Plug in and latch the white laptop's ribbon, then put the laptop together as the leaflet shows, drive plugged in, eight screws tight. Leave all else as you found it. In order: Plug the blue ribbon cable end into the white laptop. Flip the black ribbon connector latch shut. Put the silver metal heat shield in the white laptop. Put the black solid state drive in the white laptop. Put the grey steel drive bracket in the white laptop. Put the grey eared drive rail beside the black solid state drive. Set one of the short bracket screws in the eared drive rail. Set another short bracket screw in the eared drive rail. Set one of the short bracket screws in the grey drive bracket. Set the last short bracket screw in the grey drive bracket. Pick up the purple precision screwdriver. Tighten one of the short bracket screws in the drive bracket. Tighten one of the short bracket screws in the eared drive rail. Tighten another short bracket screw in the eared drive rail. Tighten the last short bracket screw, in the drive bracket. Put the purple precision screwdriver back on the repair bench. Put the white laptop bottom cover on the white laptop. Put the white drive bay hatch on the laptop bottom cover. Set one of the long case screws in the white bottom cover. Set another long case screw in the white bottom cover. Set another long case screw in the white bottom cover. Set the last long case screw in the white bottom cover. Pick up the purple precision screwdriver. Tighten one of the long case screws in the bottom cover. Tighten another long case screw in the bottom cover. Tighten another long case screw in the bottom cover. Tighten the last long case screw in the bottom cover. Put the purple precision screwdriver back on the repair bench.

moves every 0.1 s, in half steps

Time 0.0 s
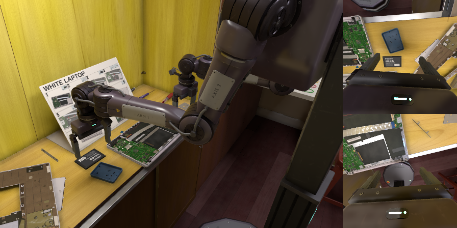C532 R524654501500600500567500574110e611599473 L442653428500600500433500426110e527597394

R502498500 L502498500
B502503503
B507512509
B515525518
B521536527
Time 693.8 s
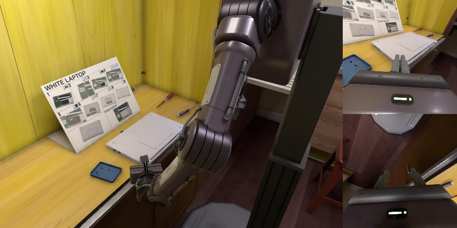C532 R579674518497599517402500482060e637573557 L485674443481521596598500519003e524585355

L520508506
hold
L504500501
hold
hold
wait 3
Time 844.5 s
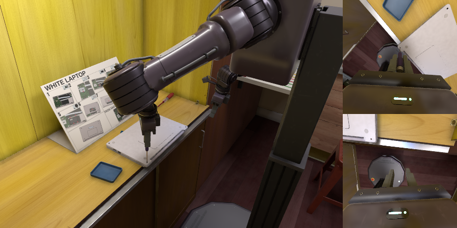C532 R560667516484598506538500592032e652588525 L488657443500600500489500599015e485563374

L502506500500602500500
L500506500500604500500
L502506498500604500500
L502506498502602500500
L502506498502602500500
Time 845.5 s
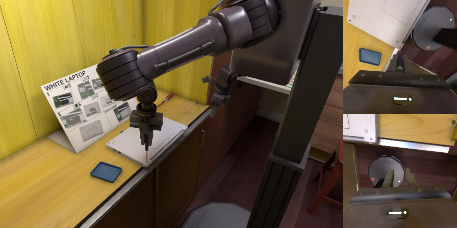C532 R560667517484599506538500592032e652588525 L487657444500600500597500476015e481557376

L502506500500604500500
L502506498500602500500
L502506498500594500500
L502506498500560500500
L502506498500522500500
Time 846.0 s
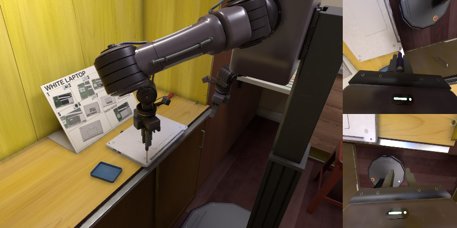C532 R560667517484599506538500592032e652588525 L487657444501600500556499417015e480555378

hold
hold
L502500498
L502496498500494502500
L502496498500458502500
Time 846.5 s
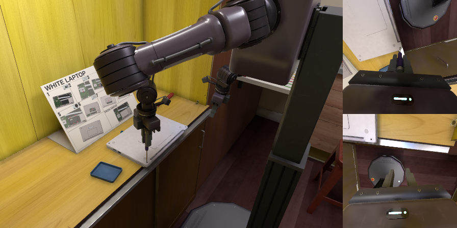C532 R560668517484599506538500592032e652588525 L487657444500600500557500418015e480555377

L502496498500420500500
L502498498500404500500
L502498500500400500500e502504500
L502500500500398500500
L502500500500398500500
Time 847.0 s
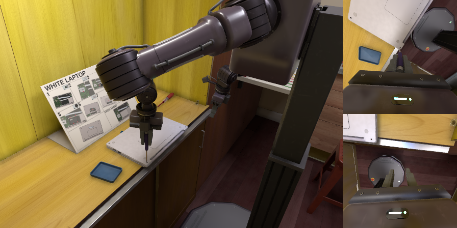C532 R560667517484599506538500592032e652588525 L487657443500600500600500499015e481557376

L502500498500400500500
L502498498500400500500
L502498498500398502500
L502500500500398502500
L504500499500398500500
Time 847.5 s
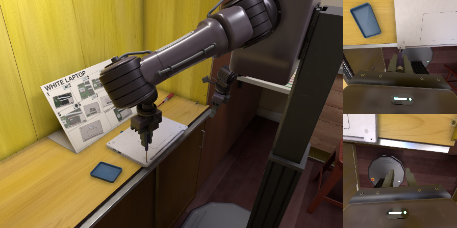C532 R560667516484599506538500592032e652588525 L487657443500600500558500581015e483560374

L504500499500398500500
L502500500500400500500e502506502
L502498500500400500500
L502498500500398500500
L504500499500398500500
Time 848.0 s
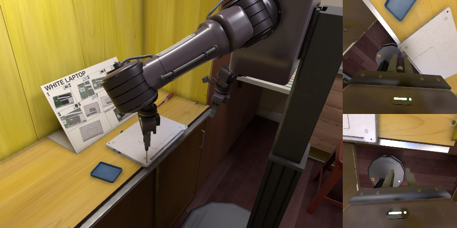C532 R560667516484599506538500592032e652588525 L488657443500600500467500594015e485562373

L504500499500400500500
L502498502500400500500
L502498502500398500500
L502500502500398500500e502508502
L502500502500400500500
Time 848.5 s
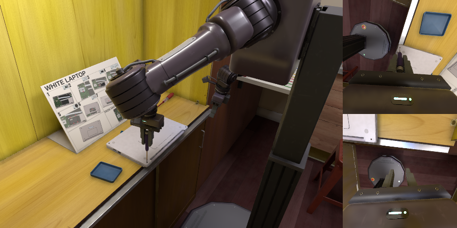C532 R560667517484599506538500592032e652588525 L488657443500600500407500536015e487565373

L502500500500400500500
L502500500500398500500
L502500500500404500500
L502502500500442500500
L500504500500480500500
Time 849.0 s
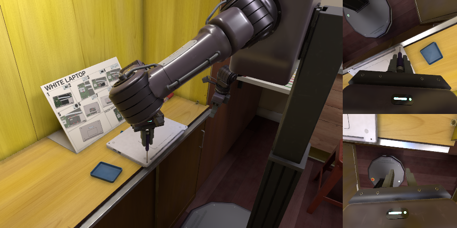C532 R560667516484599506538500592032e652588525 L488657443500600500410500456015e488568373

L502506500
hold
hold
hold
L502506500500508500500
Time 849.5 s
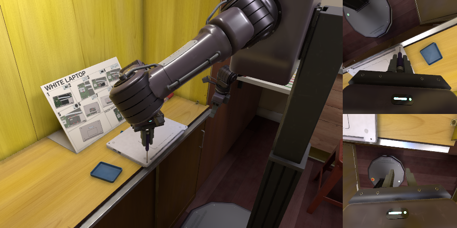C532 R560668516484599506538500592032e652588525 L488657444500600500411500455015e488568373

L502506498500544500500
L502506498502582500500e494488499
L502506498502598500500
L502506498500602500500
L502506498500604500500
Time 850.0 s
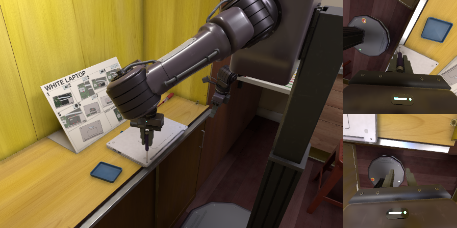C532 R560667516484599506538500592032e652588525 L488657443500600500405500531015e487566373

L502506498500604500500
L502506498500604500500
L502506498500604500500
L501506496502604500500e492484502
L501506496502604500500
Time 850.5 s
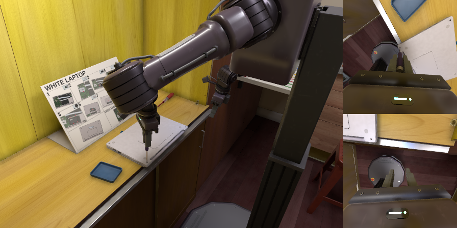C532 R560667517484599506538500592032e652588525 L488657443501600500470500596015e485563374

L502506498500604500500
L502506498500604502500
L502506498500604500500
L500506498500604500500
L500506498500604500500
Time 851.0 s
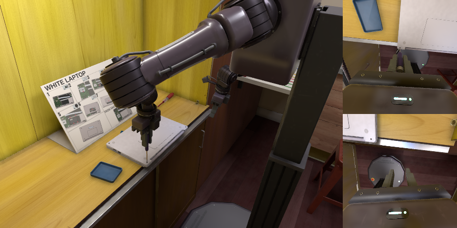C532 R560667517484598506538500592032e652588525 L487657443501600500561500579015e483561375

L500506498500604500500
L502506498500604502500
L502506498500604502500e491486506
L500506498500604500500
L500506498500604500500
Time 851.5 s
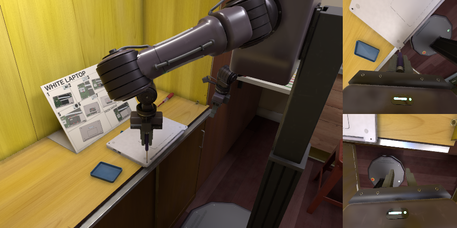C532 R560667517484598506538500592032e652588525 L487657443501600500600499495015e481557376

L500506498500604500500
L500506498500604502500
L502506498500604502500
L502506498500596502500
L500506498500562500500
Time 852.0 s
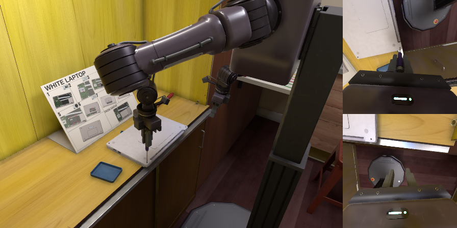C532 R560667517484598506538500592032e652588525 L488657444500600500559500419015e480555377

L500506498500524500500
hold
hold
hold
L502500498
L502496500500494502500
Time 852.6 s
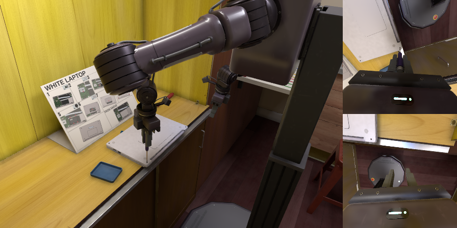C532 R560668517484599506538500592032e652588525 L487657444500600500556500417015e480555378

L502496500500458500500
L502496498500420500500
L502498498500404500500
L502498498500400500500e503506497
L500500500500398500500
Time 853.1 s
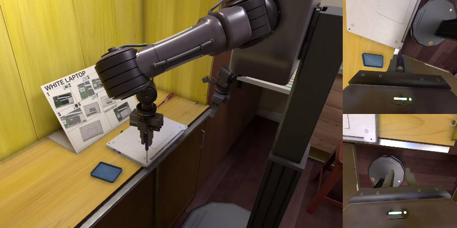C532 R560667516484599506538500592032e652588525 L487656443501600500598499480015e481556376

L502500500500398502500
L503500497500400500500
L502498500500400500500
L502498500500398500500
L502500500500398500500
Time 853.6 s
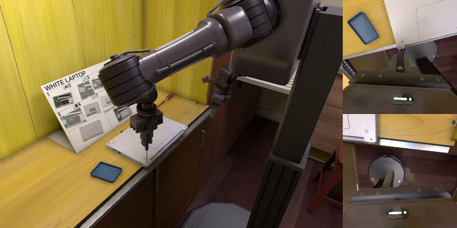C532 R560667516484599506538500592032e652588525 L487657443500600500572499569015e483559375

L502500498498398500500e502506500
L502500500498400500500
L504500499500400500500
L504500499500400500500
L502498500500398502500
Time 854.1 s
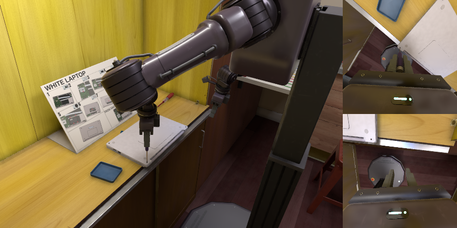C532 R560667517484599506538500592032e652588525 L488657443500600500486500599015e484562374

L502498500500398502500
L502498500500398500500
L502500500500398500500e502506502
L502500502500400500500
L502498502500400500500
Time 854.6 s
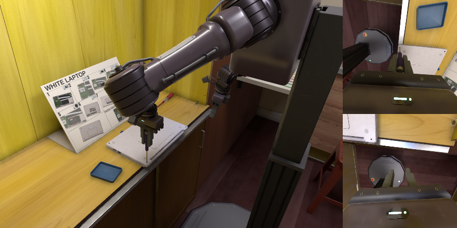C532 R560667516484599506538500592032e652588525 L488657443500600500411500545015e486564373

L502498500500398500500
L502500500500398500500
L502500500500398500500
L502500500500406500500
L502502500500442500500
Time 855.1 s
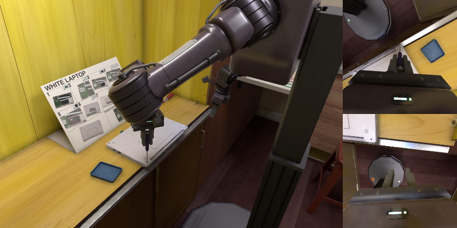C532 R560667516484599506538500592032e652588525 L488657443500600500409500458015e488568373

L502506500
hold
L502506500500500500500
hold
hold
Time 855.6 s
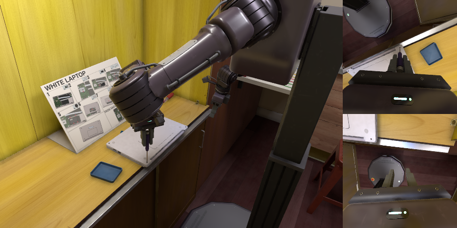C532 R560667516484599506538500592032e652588525 L488657444500600499411500455015e488568373

L502506498502544500500e494490499
L502506498502586500500
L502506498500600500500
L502506500500602500500
L502506498500604500500
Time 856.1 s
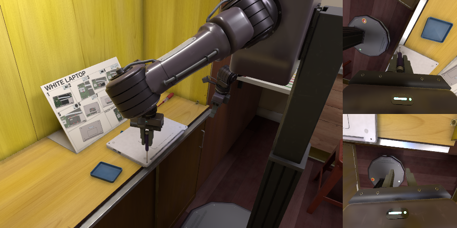C532 R560667517484599506538500592032e652588525 L488657444500600499405500531015e486566374

L502506498502604500500
L502506498502604500500
L502506498500604502500
L502506498500604502500e493486504
L502506498500604500500
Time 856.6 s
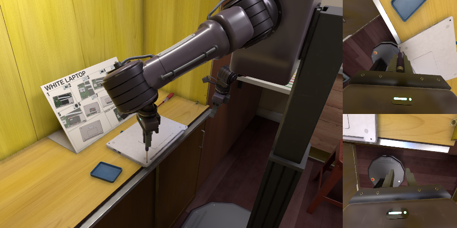C532 R560667517484598506538500592032e652588525 L488657443500600500470500595015e485563374

L500506498500604500500
L500506498500604500500
L502506498500604500500
L502506498500604500500
L502506498500604500500
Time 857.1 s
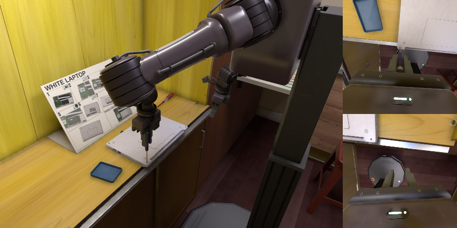C532 R560667517484598506538500592032e652588525 L487657443500600500561500579015e483560375

L502506498502604500500
L502506498502604500500
L502506500500604500500e490488508
L502506500500604502500
L502506500500604500500
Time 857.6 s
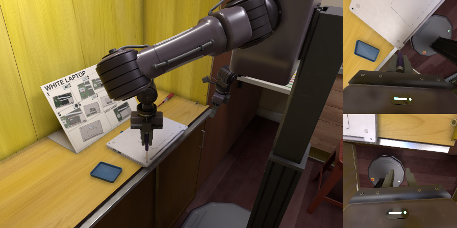C532 R560668516484599506538500592032e652588525 L487657444500600500600500505015e481557377

L500506500500604500500
L502506500500604500500
L502506498502604500500
L502506498502598500500
L502506498502562500500
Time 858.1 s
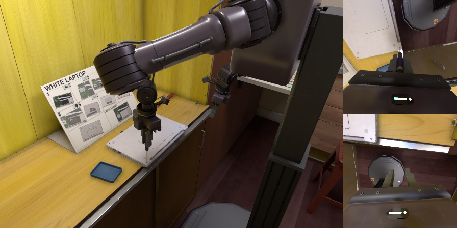C532 R560667516484599506538500592032e652588525 L487657444500600500559500419015e480555378

hold
hold
L502506500500502502500
hold
hold
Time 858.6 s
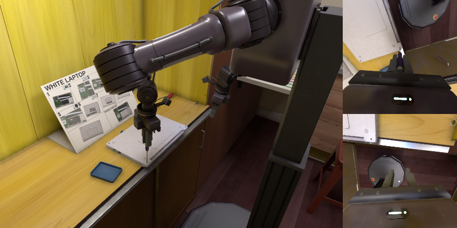C532 R560667516484598506538500592032e652588525 L488657444500600499555500417015e480555378

L500500498
L502496498500494500500
L502496500500458500500e498496500
L502496500500420500500
L502498500500404500500
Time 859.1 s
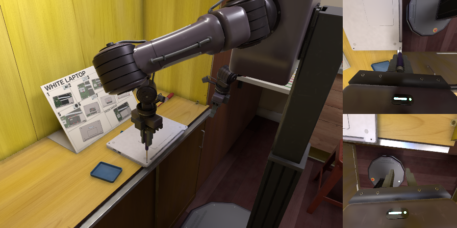C532 R560667517484599506538500592032e652588525 L487657444500600500578500438015e480555378

L502500498500400500500
L502498498500398502500
L502498498500398502500
L502500500500400500500
L502500500500400500500
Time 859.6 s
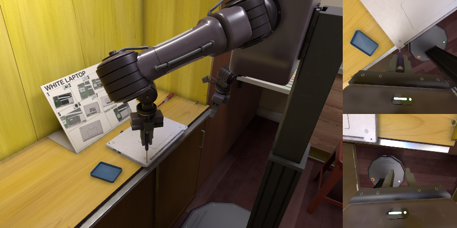C532 R560667516484599506538500592032e652588525 L487657443500600500593500537015e482558376

L502500500500400500500
L502498500500398500500e502504500
L502498500500398500500
L502500500500400500500
L503500497500400500500
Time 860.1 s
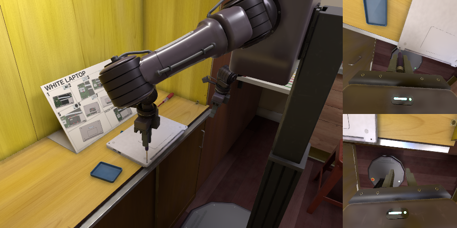C532 R560667516484599506538500592032e652588525 L487657443500600500524500597015e483560375

L502498500500398500500
L502500500498398500500
L502500500498400500500
L504500499500398500500
L504498501500398500500
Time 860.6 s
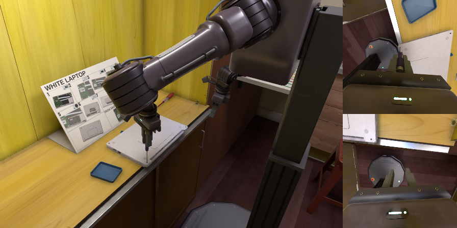C532 R560667517484599506538500592032e652588525 L488657443500600500442500581015e485563374

L502498500500398502500e502506502
L502500500500400500500
L500500500500400500500
L502500500500398500500
L502498500500398500500
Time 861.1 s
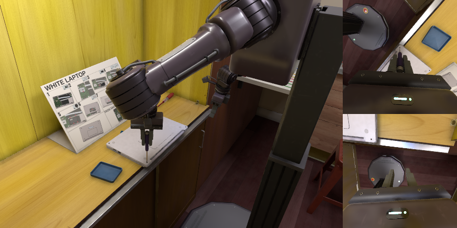C532 R560667517484599506538500592032e652588525 L488657443500600500401500489015e487566373

L502498502500406500500
L502502500500442500500
L502506500500480500500
hold
hold
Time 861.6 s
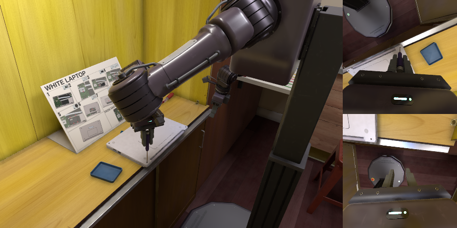C532 R560667516484599506538500592032e652588525 L488657444500600500411500455015e487568373

hold
L502506498500544500500
L502506498500586500500e493488504
L502506498500600500500
L502506498500602500500
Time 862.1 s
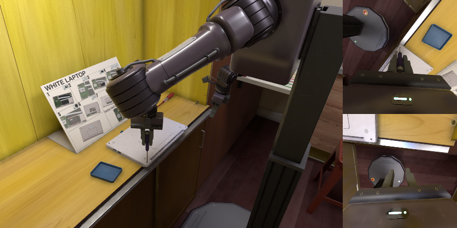C532 R560667517484598506538500592032e652588525 L488657444500600500400500503015e486566374

L500506498500604500500
L500506498502604500500
L500506498502604500500
L502506498502604502500
L502506498500604502500
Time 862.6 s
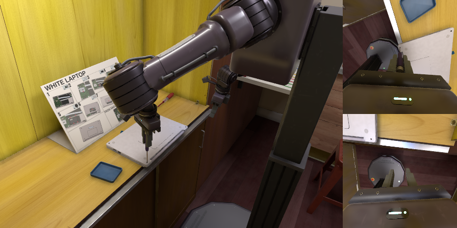C532 R560667517484598506538500592032e652588525 L488657443500600500453500588015e485563374

L500506500500604502500e491488504
L500506500500604500500
L500506500502604500500
L500506498502604500500
L500506500502604502500
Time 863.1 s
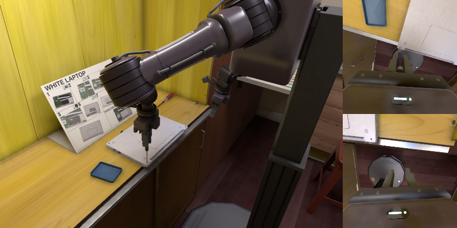C532 R560667517484599506538500592032e652588525 L487657443501600499537500593015e483561375

L502506500502604502500
L500506500502604500500
L500506500502602500500e491484506
L500506500502602500500
L502506502502604502500
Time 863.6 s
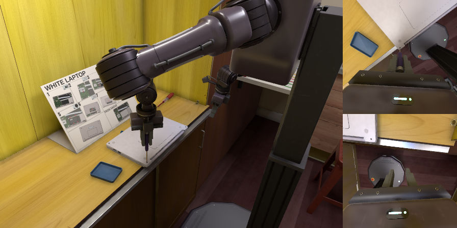C532 R560667517484599506538500592032e652588525 L487657443501600500599499515015e481557377

L502506502502604502500
L502506502500604500500
L502506500502604500500
L502506500502604500500
L502504500502596500500
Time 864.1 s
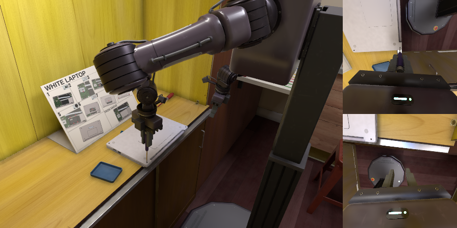C532 R560667517484599506538500592032e652588525 L487657444500600500575500434015e480555378

L502500500500562500500
L502496500500516500500
L502496500500462500500
L502496498502420500500
L502498498500404500500e503504495
